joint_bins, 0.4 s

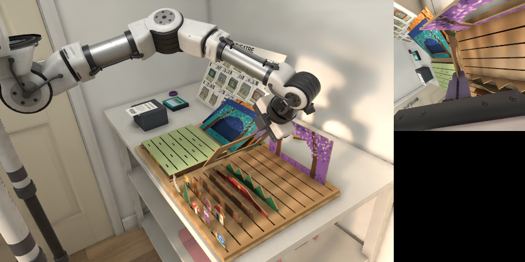R joints 5 104 118 71 -99 -106 -68, 750 -226 147, 1 63 -78, -1 -78 -63, 2. Torso joints 682. Base. Camera 275 -786 591, 39 77 -50, 86 -50 -9

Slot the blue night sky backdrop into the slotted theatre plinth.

114 138 119 146 122 129 109 0 128 128 128 128
